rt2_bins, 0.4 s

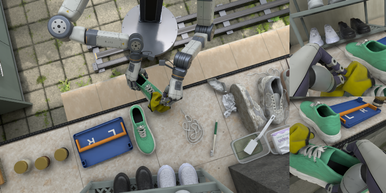R 544 -30 41, 28 42 -87, 83 -55 0, 57, tips 15 13 124, 21 85 126, 4 85 125, -12 83 121, -27 83 109. L 643 79 78, 47 -40 -78, -88 -17 -44, 0, tips 16 -38 125, 25 -50 126, 6 -49 125, -10 -43 56, -22 -42 51. Base. Camera 752 -11 1066, -13 0 -99, -5 100 0

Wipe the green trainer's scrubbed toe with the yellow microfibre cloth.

0 128 128 128 128 128 128 142 128 128 128 128 128 128 128 128 128 128 128 128 128 128 128 109 135 126 128 128 128 255 128 128 128 128 128 128 128 128 128 128 128 128 128 128 128 128 128 128
